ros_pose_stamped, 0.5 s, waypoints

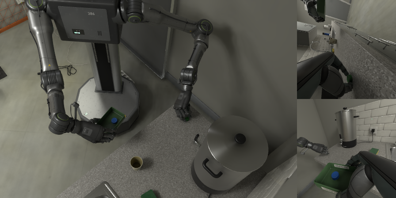R 670 178 1064, -57 32 -76, 49 87 0, 85, tips 18 5 148, 25 108 149, 5 108 149, -15 107 145, -33 105 130. L 519 605 929, 47 47 -75, -71 71 0, 12, tips 18 -35 148, 18 -76 150, 8 -52 84, -11 -48 74, -25 -47 67. Camera 1226 388 2210, -54 -1 -84, -6 100 3
right_pose: {position: {x: 0.6703, y: 0.1779, z: 1.0636}, orientation: {x: -0.239, y: -0.907, z: -0.088, w: 0.336}}
right_gripper: {position: 0.0852}
right_thumb: {thumb_x: 0.0180, thumb_y: 0.0047, thumb_z: 0.1482}
right_index: {index_x: 0.0247, index_y: 0.1075, index_z: 0.1495}
right_middle: {middle_x: 0.0048, middle_y: 0.1078, middle_z: 0.1492}
right_ring: {ring_x: -0.0146, ring_y: 0.1074, ring_z: 0.1448}
right_little: {little_x: -0.0326, little_y: 0.1054, little_z: 0.1299}
left_pose: {position: {x: 0.5185, y: 0.6047, z: 0.9285}, orientation: {x: -0.358, y: 0.865, z: 0.136, w: 0.325}}
left_gripper: {position: 0.0115}
left_thumb: {thumb_x: 0.0176, thumb_y: -0.0345, thumb_z: 0.1481}
left_index: {index_x: 0.0180, index_y: -0.0759, index_z: 0.1495}
left_middle: {middle_x: 0.0079, middle_y: -0.0518, middle_z: 0.0839}
left_ring: {ring_x: -0.0114, ring_y: -0.0480, ring_z: 0.0745}
left_little: {little_x: -0.0255, little_y: -0.0469, little_z: 0.0673}

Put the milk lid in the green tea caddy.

right_pose: {position: {x: 0.6710, y: 0.1780, z: 1.0634}, orientation: {x: -0.239, y: -0.907, z: -0.088, w: 0.336}}
right_gripper: {position: 0.0707}
right_thumb: {thumb_x: 0.0183, thumb_y: 0.0223, thumb_z: 0.1481}
right_index: {index_x: 0.0242, index_y: 0.0991, index_z: 0.1492}
right_middle: {middle_x: 0.0048, middle_y: 0.1019, middle_z: 0.1492}
right_ring: {ring_x: -0.0143, ring_y: 0.1042, ring_z: 0.1449}
right_little: {little_x: -0.0325, little_y: 0.1060, little_z: 0.1302}
left_pose: {position: {x: 0.5187, y: 0.6045, z: 0.9607}, orientation: {x: -0.358, y: 0.866, z: 0.132, w: 0.324}}
left_gripper: {position: 0.0000}
left_thumb: {thumb_x: 0.0178, thumb_y: -0.0391, thumb_z: 0.1472}
left_index: {index_x: 0.0180, index_y: -0.0718, index_z: 0.1487}
left_middle: {middle_x: 0.0078, middle_y: -0.0516, middle_z: 0.0825}
left_ring: {ring_x: -0.0124, ring_y: -0.0491, ring_z: 0.0724}
left_little: {little_x: -0.0253, little_y: -0.0476, little_z: 0.0662}
